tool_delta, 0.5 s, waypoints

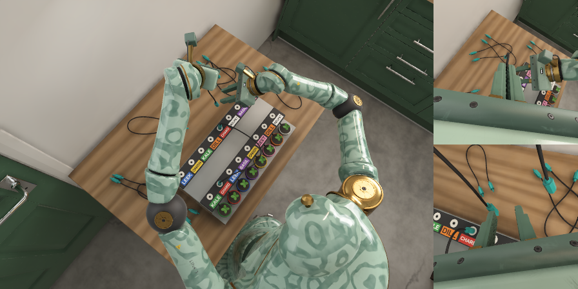R 72 871 480, -69 72 10, 13 -1 99, 30. L -1 670 454, 23 71 67, 95 -2 -30, 3. Base. Camera 1030, 5 95 32, 100 -5 0

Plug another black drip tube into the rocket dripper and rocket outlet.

R500500500 L501501503500500500501 B500500500
